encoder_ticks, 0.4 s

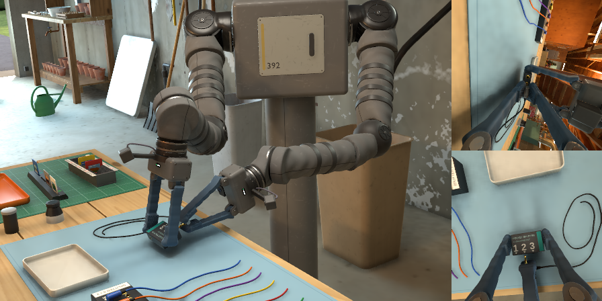R joints 49 -2 9 71 106 141 -12, 672 -319 37, 13 -19 -97, -82 -57 0, 69. L joints 41 -5 -56 68 -152 27 -100, 644 -268 45, 55 -78 -28, 17 -23 96, 7. Camera 1882 -133 564, -96 -3 -29, -2 100 -5
2601,2022,2147,2857,3253,3650,1910,69,2520,1993,1412,2823,316,2350,910,7

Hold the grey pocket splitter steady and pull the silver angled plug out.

2601,2022,2147,2857,3253,3651,1909,59,2522,1988,1411,2813,318,2345,910,0
